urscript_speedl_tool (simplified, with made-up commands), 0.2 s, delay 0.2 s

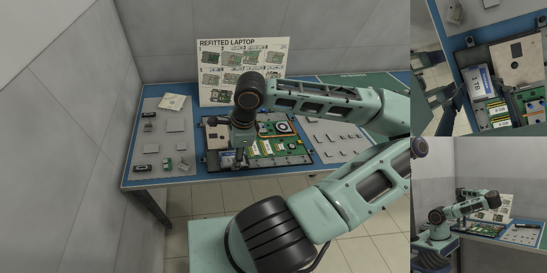R 101 516 314, 0 100 0, -9 0 100, 67. Base. Head -6 52. Camera 1400, 0 79 62, 100 0 0

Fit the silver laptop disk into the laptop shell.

speedl(in_tool([-0.002, 0.000, 0.000, 0.00, -0.01, -0.02]), a=5)
rq_move(103)
set_base([0.000, 0.000, 0.00])
set_head([0.00, 0.00])
